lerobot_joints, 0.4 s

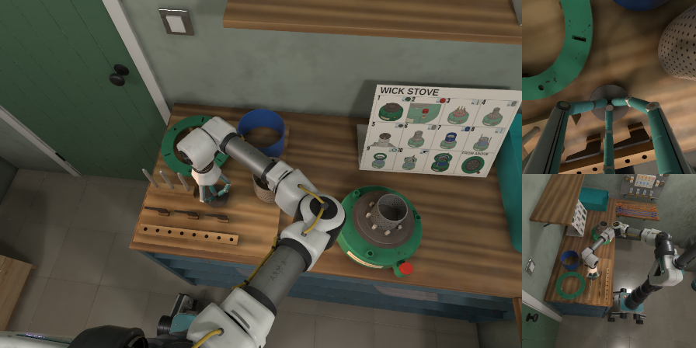R joints 68 33 -82 90 -109 85 13, 508 -79 893, 0 0 -100, -73 -68 0, 11, tips 0 -10 199, 11 7 199, -11 6 199. Torso joints 462. Base. Camera 109 -331 1893, 44 10 -89, 14 -99 -4
{"j1.pos": 67.6, "j2.pos": 33.5, "j3.pos": -82.0, "j4.pos": 89.7, "j5.pos": -109.0, "j6.pos": 85.4, "j7.pos": 12.7, "grip.pos": 6, "thumb_x.pos": 0.0, "thumb_y.pos": -10.0, "thumb_z.pos": 198.7, "index_x.pos": 10.7, "index_y.pos": 6.5, "index_z.pos": 199.1, "middle_x.pos": -11.2, "middle_y.pos": 6.4, "middle_z.pos": 198.8, "t1.pos": 461.6, "forward.pos": 0.0, "left.pos": 0.0, "turn_left.pos": 0.0}

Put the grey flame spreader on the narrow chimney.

{"j1.pos": 72.9, "j2.pos": 38.9, "j3.pos": -78.7, "j4.pos": 95.6, "j5.pos": -103.5, "j6.pos": 91.6, "j7.pos": 12.2, "grip.pos": 0, "thumb_x.pos": 0.0, "thumb_y.pos": -0.8, "thumb_z.pos": 195.8, "index_x.pos": -2.7, "index_y.pos": -1.3, "index_z.pos": 193.7, "middle_x.pos": 2.1, "middle_y.pos": -1.2, "middle_z.pos": 193.3, "t1.pos": 461.7, "forward.pos": 0.0, "left.pos": -0.1, "turn_left.pos": 0.0}
